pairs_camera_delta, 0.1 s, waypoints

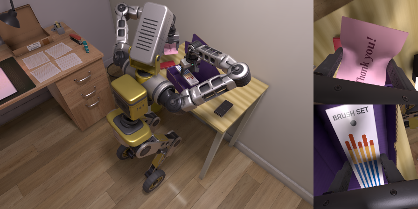R 180 -189 1225, -8 48 87, -89 35 -28, 55. L 90 -362 1365, 5 66 75, 99 -11 3, 83. Base. Camera 940, -1 -63 -77

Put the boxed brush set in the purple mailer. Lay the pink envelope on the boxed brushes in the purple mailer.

R: position x=+1 y=+4 z=+6 rotation rx=+0.4 ry=+0.2 rz=-0.3 grip=-4 | L: position x=+0 y=-1 z=+0 rotation rx=+0.2 ry=+0.5 rz=+0.8 grip=-1 | base forward=+0 left=+0 turn_left=+0.0
